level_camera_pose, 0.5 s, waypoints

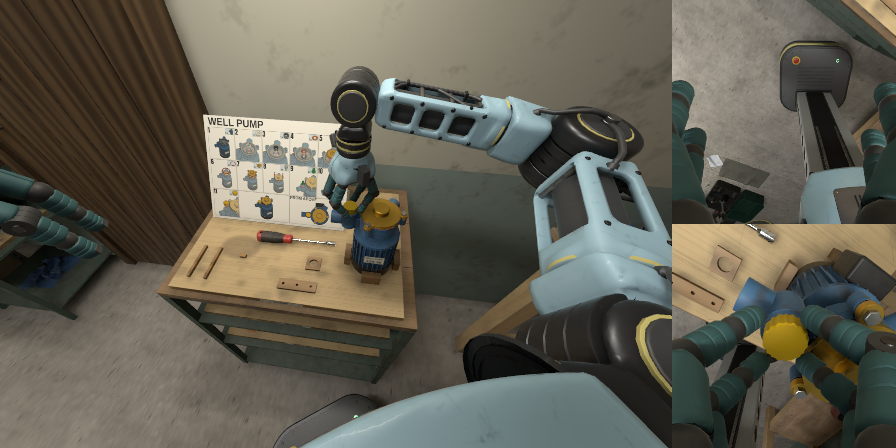R 31 367 376, 0 100 0, 91 0 41, 22, tips 19 -20 131, 19 18 131, -19 16 130, -19 -18 131. L -305 186 123, 0 100 0, 91 0 41, 112, tips 19 66 131, 19 -66 131, -19 -66 131, -19 66 131. Base. Head -24 49. Camera 1392, 0 75 66, 100 0 0
R508592344500600500591500541022t500500500i500500500m500500500r500500500 L424547281500600500591500541112t500500500i500500500m500500500r500500500 B500500500 E500500

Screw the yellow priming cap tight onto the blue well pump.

R508591344500600500530500596023i500501500m500504501r500498500
